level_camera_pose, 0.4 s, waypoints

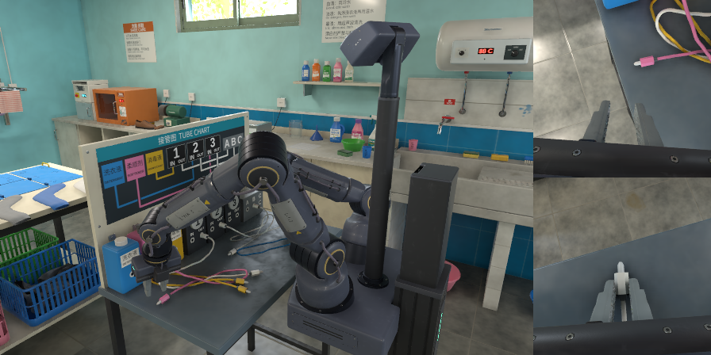R 101 676 1501, 31 89 33, 72 0 -70, 17. L -296 575 847, -20 94 29, 83 0 56, 30. Base. Camera 691, 0 31 95, 100 1 0
R525669625531589533572500430017 L426644462480594529583500556030 B500500500

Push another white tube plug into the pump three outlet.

R525667625531589533572500430000
